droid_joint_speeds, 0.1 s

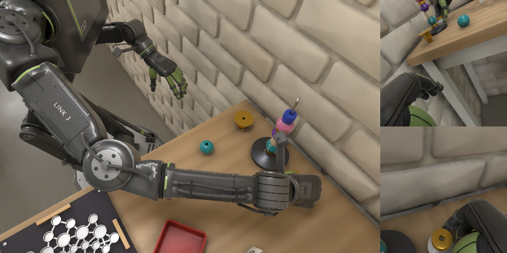R joints 62 39 -55 47 92 -49 3, 671 -312 917, 0 49 -87, 100 -3 -1, 21, tips 15 22 124, 15 72 125, 6 44 65, -10 42 57, -22 41 52. L joints -25 3 -31 136 -1 -60 1, 289 -7 862, 16 -28 -95, -87 41 -27, 96, tips 15 12 123, 21 -106 124, 4 -106 125, -13 -107 122, -28 -104 102. Torso joints 456. Base. Camera 434 -613 1553, -6 56 -83, 99 11 1

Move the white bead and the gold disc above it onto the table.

[0.00, 0.02, -0.01, 0.05, -0.02, 0.00, 0.05, 0.93, -0.010, -0.032, 0.005, -0.009, 0.013, 0.003, 0.000, 0.000, 0.000, 0.000, 0.000, 0.000, 0.000, 0.000, 0.000, 0.00, 0.00, 0.00, 0.00, 0.00, 0.00, 0.00, 0.00, 0.000, 0.000, 0.000, 0.000, 0.000, 0.000, 0.000, 0.000, 0.000, 0.000, 0.000, 0.000, 0.000, 0.000, 0.000, 0.000, 0.000, 0.000, 0.00]
